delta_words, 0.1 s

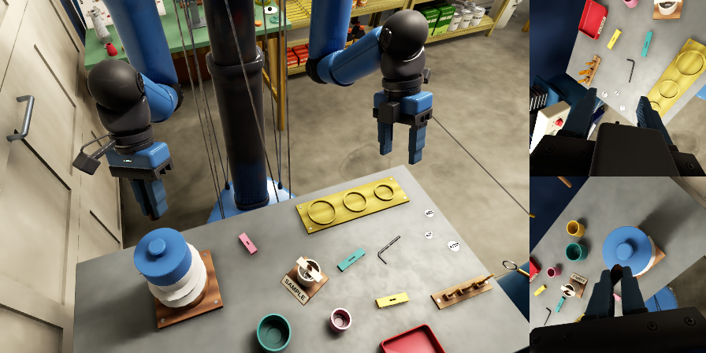R -221 485 302, 6 91 -42, -95 18 25, 15. L 261 484 424, 15 90 -40, -54 42 73, 58. Base. Camera 1620, -3 80 60, 100 3 0

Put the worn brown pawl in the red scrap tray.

R up 1 away 1 close 6 L right 1 B508497564
